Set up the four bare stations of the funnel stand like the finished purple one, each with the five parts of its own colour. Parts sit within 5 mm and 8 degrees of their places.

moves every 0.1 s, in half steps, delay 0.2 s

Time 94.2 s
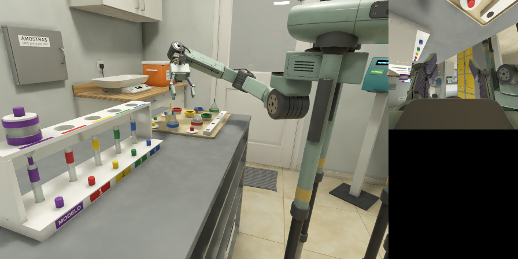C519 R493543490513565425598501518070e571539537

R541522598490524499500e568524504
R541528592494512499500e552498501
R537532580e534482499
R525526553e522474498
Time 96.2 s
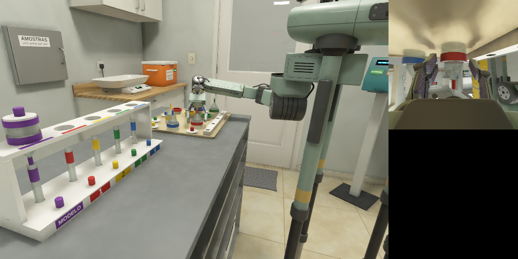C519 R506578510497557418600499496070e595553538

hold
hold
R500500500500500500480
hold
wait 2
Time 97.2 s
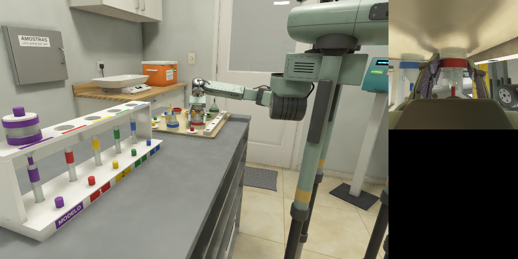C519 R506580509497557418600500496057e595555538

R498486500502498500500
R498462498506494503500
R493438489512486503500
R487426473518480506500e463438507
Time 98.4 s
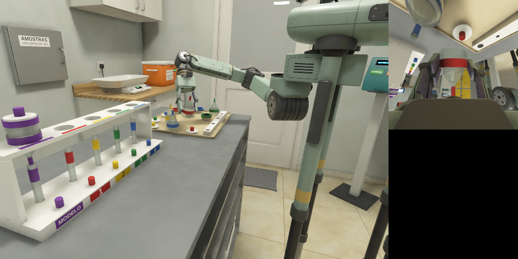C519 R495559488512581442595508531056e574532537

R465498424526476519500e440454474
R465500426524476520500e442458472
R467502429522476520500
R469500427524476520500
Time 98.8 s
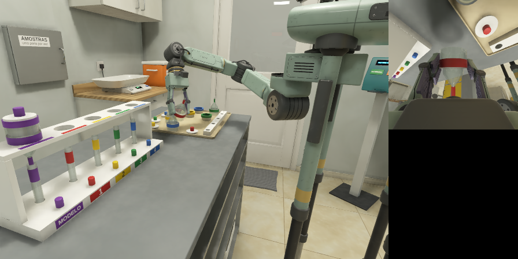C519 R487558472511592461586510550056e560523532

R471502427524478522500
R471502425524478524500
R473504427522478524500e447476461
R473506425522478524500e440494460
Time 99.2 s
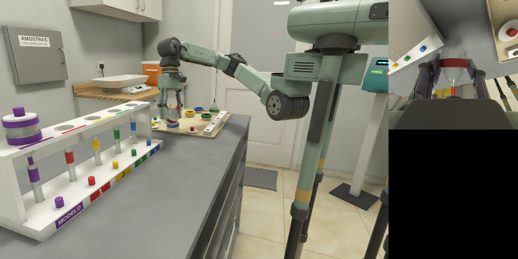C519 R480559457502598480575512566056e548516525

R475508425522480526500e442494458
R477506425522480526500e440500456
R481506424521480528500e440502452
R481510426519480528500e445498449
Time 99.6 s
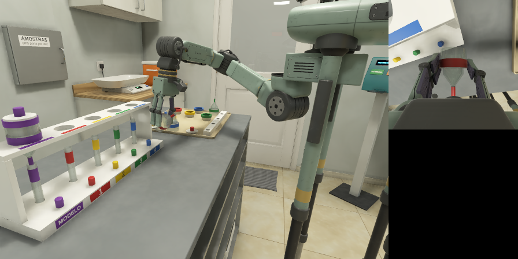C519 R475560441487599495561512578056e536512516

R483512424517480528500e443504444
R486512420517480530500e445502441
R488514420517480530500e446506437
R491514421517480530500e446512433
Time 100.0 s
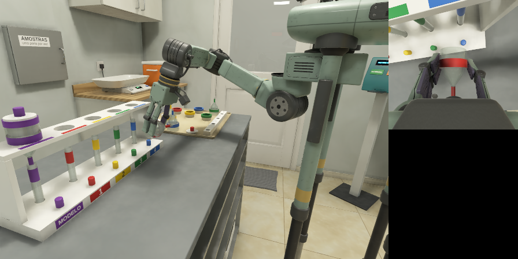C519 R470562423465593507545510589056e520512502

R495518421517482532500e453504429
R498522419515482532500e461490424
R502524416515482534500e464484414
R506528418513482533500
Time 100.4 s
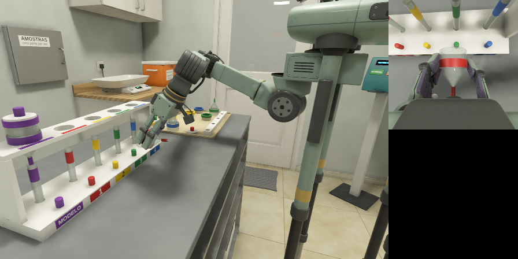C519 R469565409447584512533507594056e512513491

R511532423513482531500
R512532435511486527500
R513532449508488523500
R509532465504490516500
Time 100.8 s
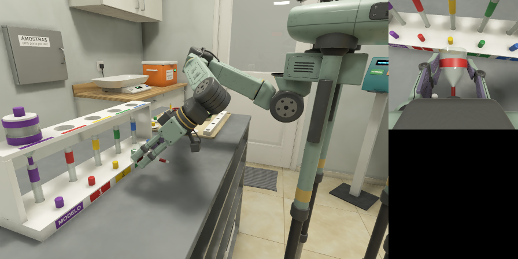C519 R469571392427567512519503598056e505511472

R506530480503494510500
R503530492
R502524498
R500512500500500500500
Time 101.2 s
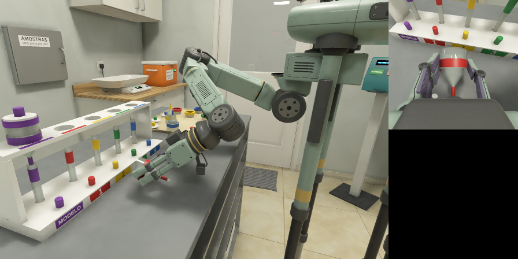C519 R471578383418556510512500599056e502512460

R500504500
hold
hold
R500500500500500500513
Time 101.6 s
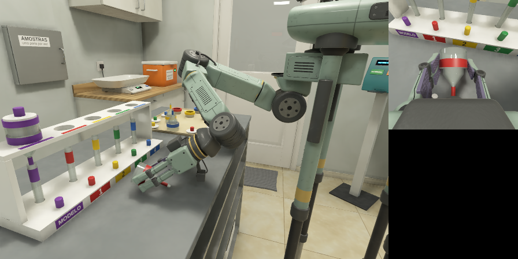C519 R472581383418556510512500599056e501514459

hold
hold
hold
hold
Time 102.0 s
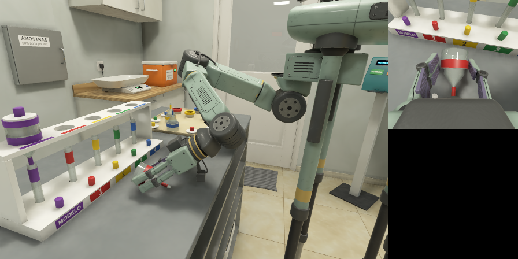C519 R472581383418556510512500599067e501514459

hold
R500498500500500496500
R498498500499500488500
R494498501496500478500
R490498503495500467500
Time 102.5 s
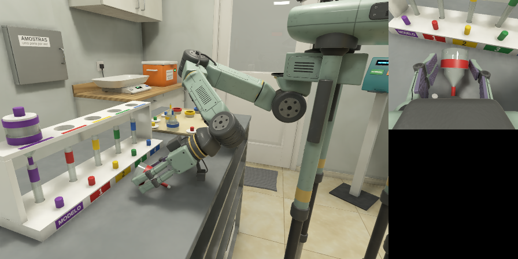C519 R472581383419557510512500599070e501514459

R490496501496500461500
R490494501496500459500e501518534
R492496501496498459500
R490496501496498459500
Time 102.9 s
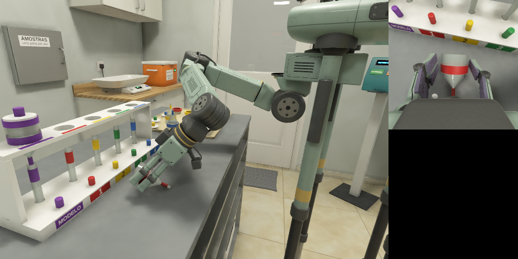C519 R470580383435575508512500599070e502515466

R490496501496500461500
R492496501496500461500
R492496501494500461500
R492494501495500463500
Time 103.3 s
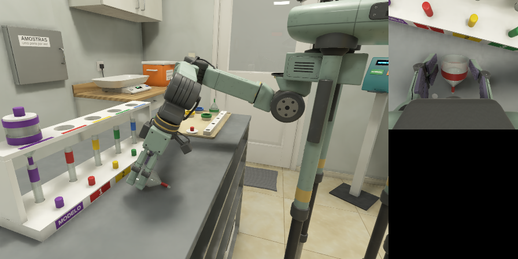C519 R468579384459591505511500599070e502519470

R494496501497500470500
R496498498498500478500
R498498500499500488500
hold
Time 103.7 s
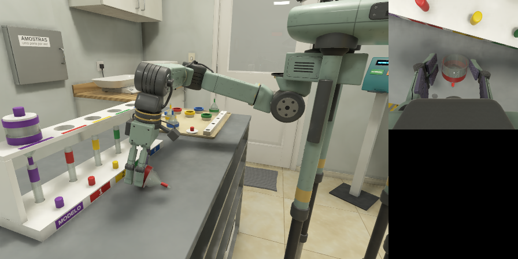C519 R467578384483598502511500599070e500523470

hold
hold
R500502500500500502480
hold
hold
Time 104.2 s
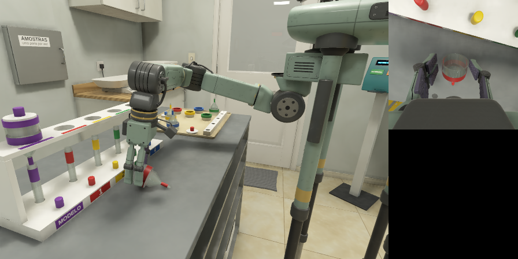C519 R466578384486599502511500599070e500524469

hold
hold
hold
R498500500500500500492
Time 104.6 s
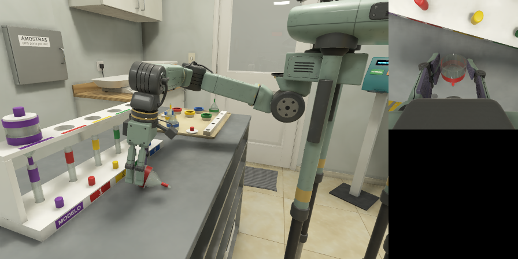C519 R466578384485599501511500599057e500524470

hold
R498486500
R498462500
R490436499500502502500
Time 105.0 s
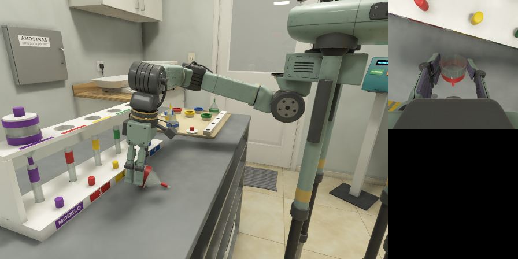C519 R466578384485599501511500599056e500524470

R478418496501502506500
R469418493502502516500
R465424493503504528500
R464432495505506535500
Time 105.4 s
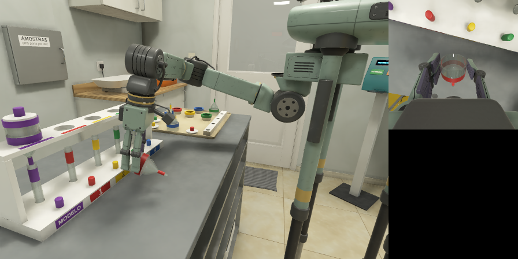C519 R464566384484599502512500599056e501519468

R464434495504506539500
R465440493504506539500e509474487
R464442495506506539500e501492486
R464444495507506537500e502490484
